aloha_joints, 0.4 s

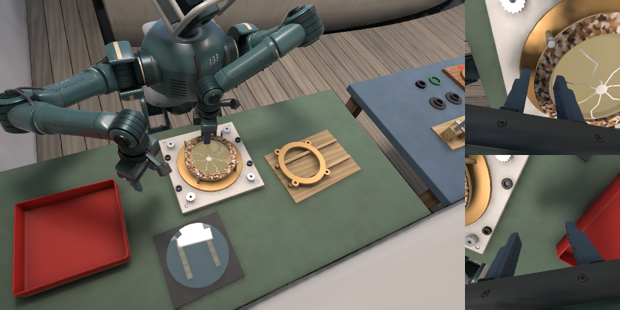R joints 118 53 -94 105 -69 104 9, 416 -243 994, 0 0 -100, 70 -71 0, 60. L joints 137 7 -113 116 -49 61 163, 289 -20 916, 0 -1 -100, 96 -27 1, 32. Torso joints 257. Base. Camera 785 -230 1652, -45 30 -84, 39 91 11
[2.399, 0.129, -1.964, 2.031, -0.855, 1.065, 2.836, 0.29, 2.055, 0.927, -1.634, 1.832, -1.204, 1.808, 0.161, 0.54, 0.257, 0.000, 0.000, 0.000]

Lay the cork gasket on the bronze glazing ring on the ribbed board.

[2.398, 0.130, -1.964, 2.031, -0.855, 1.065, 2.834, 0.29, 2.079, 0.956, -1.640, 1.882, -1.182, 1.812, 0.439, 0.54, 0.257, 0.000, 0.000, 0.000]
